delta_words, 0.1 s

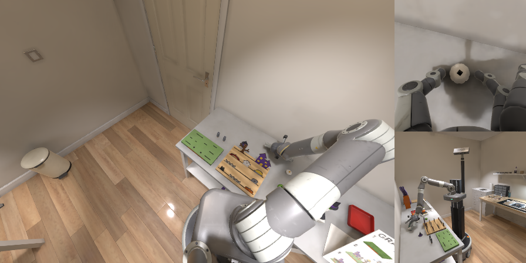R 585 925 499, 28 82 50, 87 0 -49, 67, tips 0 -46 176, 30 124 157, 0 44 178, -30 125 157. Base. Camera 960, 0 81 58, 100 0 0

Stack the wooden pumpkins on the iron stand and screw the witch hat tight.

R right 1 down 5 away 2 tipaway 0 open 1t500500500i500500501m500501500r500500500 B500500500
